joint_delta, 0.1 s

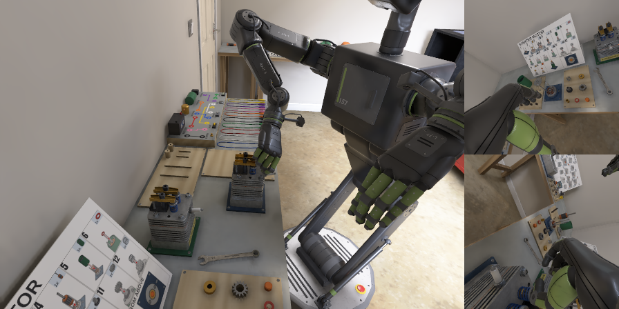R joints 114 27 -131 129 27 -39 56, 415 -21 153, 45 -9 -89, 25 97 3, 12, tips 17 28 106, 18 66 108, 6 44 74, -10 40 66, -22 39 59. L joints 54 71 -16 123 76 -102 37, 405 345 339, 0 0 -100, -100 0 0, 96, tips 15 12 123, 21 -106 124, 4 -106 125, -13 -107 122, -28 -104 102. Torso joints 446. Base. Camera 780 530 652, -36 -74 -56, -90 43 2

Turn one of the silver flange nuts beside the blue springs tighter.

R466500501492472487502499t500500500i500499500m500500500r500500499l500500500 L499501501501501500500500 B500500500
